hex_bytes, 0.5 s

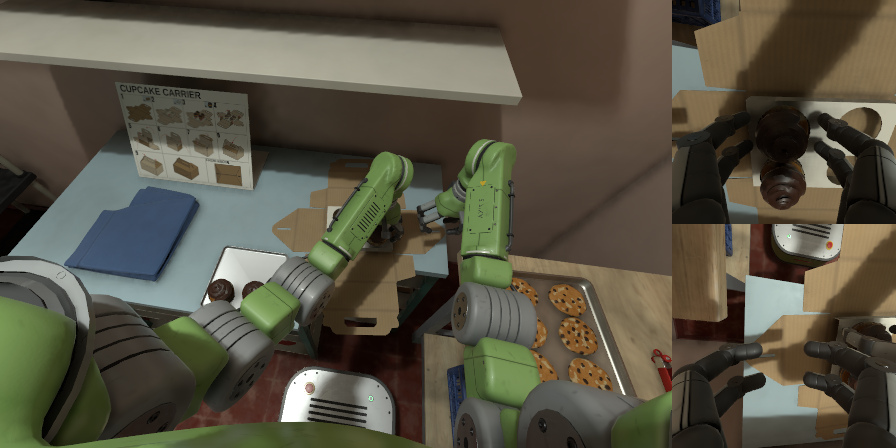R 274 654 410, -14 99 0, -99 -14 0, 40, tips 18 -28 130, 18 28 131, -18 28 130, -18 -28 130. L 118 699 418, 0 100 0, -100 0 2, 73, tips 19 45 146, 18 -45 146, -18 -45 146, -18 45 147. Base. Head 8 57. Camera 747, 0 84 54, 100 0 0

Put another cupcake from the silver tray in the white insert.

800800800800800800AE8800800800800800800800800800800800800874A4E5937EB8017016A0800800800800800800800800800800800800800800800800800
